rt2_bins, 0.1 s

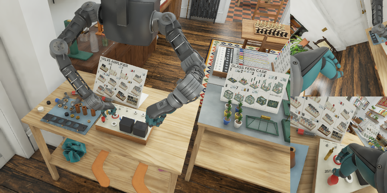R 333 -28 913, -3 -2 -100, -86 51 2, 32, tips 19 28 124, 24 74 125, 6 75 125, -10 40 66. L 651 371 1289, 2 -5 -100, -49 87 -5, 4, tips 15 -33 124, 16 -61 125, 7 -43 74, -10 -40 66. Base. Camera 1247 519 1936, -74 -24 -63, -33 94 3

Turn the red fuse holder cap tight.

0 132 129 128 128 128 128 162 127 127 128 128 128 128 128 128 128 128 128 128 128 128 128 128 128 128 242 128 128 128 128 128 128 128 128 128 128 128 128 128 128 128
